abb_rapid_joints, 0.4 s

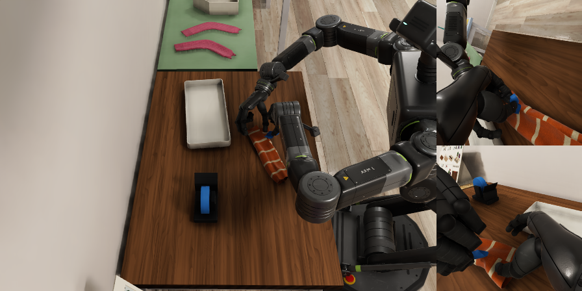R joints 85 41 -88 97 109 -25 12, 522 6 38, -25 64 -73, 81 55 20, 63, tips 15 8 124, 24 86 125, 6 86 125, -10 40 66, -21 39 60. L joints 101 40 -93 115 92 -47 -33, 453 19 59, 33 -6 -94, 19 98 0, 0, tips 15 -38 123, 16 -54 124, 7 -44 66, -10 -41 60, -21 -41 54. Torso joints 183. Base. Camera 421 1033 1078, 15 -66 -74, -98 -21 -1
T_ROB_R: MoveAbsJ [84.8,40.8,-88.3,96.7,109.3,-25.1,11.9], vmax, fine, tool0;
T_ROB_R: g_MoveTo 63.3;
T_ROB_R: Set_thumb [15.0,7.6,124.2];
T_ROB_R: Set_index [23.8,85.9,125.2];
T_ROB_R: Set_middle [6.5,86.1,125.2];
T_ROB_R: Set_ring [-9.9,40.2,66.2];
T_ROB_R: Set_little [-21.5,39.1,59.7];
T_ROB_L: MoveAbsJ [100.9,39.7,-92.8,114.6,91.8,-46.8,-33.3], vmax, fine, tool0;
T_ROB_L: g_MoveTo 0.0;
T_ROB_L: Set_thumb [15.2,-37.8,123.1];
T_ROB_L: Set_index [16.5,-54.2,123.9];
T_ROB_L: Set_middle [6.5,-43.8,66.3];
T_ROB_L: Set_ring [-9.7,-41.1,59.5];
T_ROB_L: Set_little [-21.3,-40.7,53.7];
Set_torso [183.0];
Set_base [0.0,0.0,0.0];

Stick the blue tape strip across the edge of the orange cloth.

T_ROB_R: MoveAbsJ [84.6,39.7,-89.4,96.7,107.4,-23.7,13.6], vmax, fine, tool0;
T_ROB_R: g_MoveTo 63.8;
T_ROB_R: Set_thumb [15.0,7.5,124.2];
T_ROB_R: Set_index [23.8,86.1,125.2];
T_ROB_R: Set_middle [6.4,86.2,125.2];
T_ROB_R: Set_ring [-10.6,40.0,65.9];
T_ROB_R: Set_little [-20.8,39.1,60.2];
T_ROB_L: MoveAbsJ [101.0,39.6,-92.7,114.5,91.9,-46.9,-33.3], vmax, fine, tool0;
T_ROB_L: Set_thumb [15.5,-39.5,122.7];
T_ROB_L: Set_index [16.7,-52.6,123.4];
T_ROB_L: Set_middle [6.4,-43.7,66.1];
T_ROB_L: Set_ring [-9.8,-41.2,59.4];
T_ROB_L: Set_little [-20.9,-40.8,53.6];
Set_base [-0.2,0.0,0.0];
